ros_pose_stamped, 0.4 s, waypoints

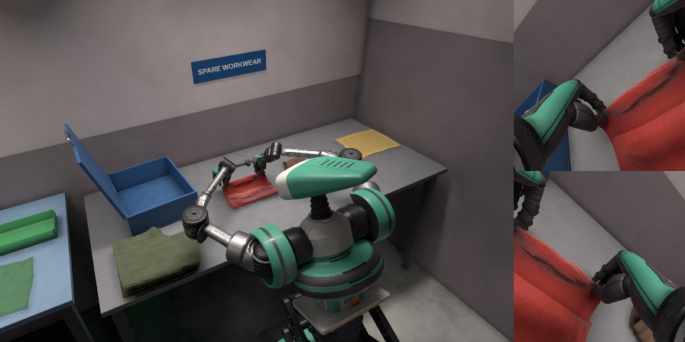R 733 -69 59, 13 2 -99, 99 11 13, 2, tips 16 33 124, 21 50 126, 3 50 126, -13 47 122, -28 49 109. L 729 113 60, 14 -1 -99, -99 10 -14, 0, tips 16 -35 124, 21 -50 126, 8 -50 127, -12 -47 121, -28 -49 110. Base. Camera -552 556 1003, 75 -36 -55, -46 -89 -4
right_pose: {position: {x: 0.7330, y: -0.0688, z: 0.0592}, orientation: {x: 0.666, y: 0.743, z: 0.053, w: 0.042}}
right_gripper: {position: 0.0023}
right_thumb: {thumb_x: 0.0155, thumb_y: 0.0327, thumb_z: 0.1243}
right_index: {index_x: 0.0213, index_y: 0.0503, index_z: 0.1257}
right_middle: {middle_x: 0.0027, middle_y: 0.0496, middle_z: 0.1263}
right_ring: {ring_x: -0.0125, ring_y: 0.0472, ring_z: 0.1219}
right_little: {little_x: -0.0276, little_y: 0.0493, little_z: 0.1091}
left_pose: {position: {x: 0.7288, y: 0.1134, z: 0.0603}, orientation: {x: -0.671, y: 0.739, z: -0.050, w: 0.048}}
left_gripper: {position: 0.0005}
left_thumb: {thumb_x: 0.0156, thumb_y: -0.0346, thumb_z: 0.1244}
left_index: {index_x: 0.0210, index_y: -0.0505, index_z: 0.1255}
left_middle: {middle_x: 0.0084, middle_y: -0.0497, middle_z: 0.1268}
left_ring: {ring_x: -0.0124, ring_y: -0.0466, ring_z: 0.1212}
left_little: {little_x: -0.0278, little_y: -0.0488, little_z: 0.1095}
base: {forward: 0.0000, left: 0.0000, turn_left: 0.000}

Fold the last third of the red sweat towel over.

right_pose: {position: {x: 0.7258, y: -0.0686, z: 0.0656}, orientation: {x: 0.665, y: 0.742, z: 0.062, w: 0.054}}
right_gripper: {position: 0.0001}
right_thumb: {thumb_x: 0.0193, thumb_y: 0.0661, thumb_z: 0.1098}
right_index: {index_x: 0.0182, index_y: 0.0291, index_z: 0.1152}
right_middle: {middle_x: 0.0051, middle_y: 0.0386, middle_z: 0.1202}
right_ring: {ring_x: -0.0125, ring_y: 0.0470, ring_z: 0.1219}
right_little: {little_x: -0.0275, little_y: 0.0501, little_z: 0.1091}
left_pose: {position: {x: 0.7215, y: 0.1136, z: 0.0649}, orientation: {x: -0.670, y: 0.738, z: -0.057, w: 0.059}}
left_gripper: {position: 0.0000}
left_thumb: {thumb_x: 0.0187, thumb_y: -0.0679, thumb_z: 0.1088}
left_index: {index_x: 0.0192, index_y: -0.0334, index_z: 0.1174}
left_middle: {middle_x: 0.0051, middle_y: -0.0389, middle_z: 0.1205}
left_ring: {ring_x: -0.0123, ring_y: -0.0473, ring_z: 0.1216}
left_little: {little_x: -0.0277, little_y: -0.0492, little_z: 0.1095}
base: {forward: -0.0003, left: 0.0003, turn_left: 0.001}
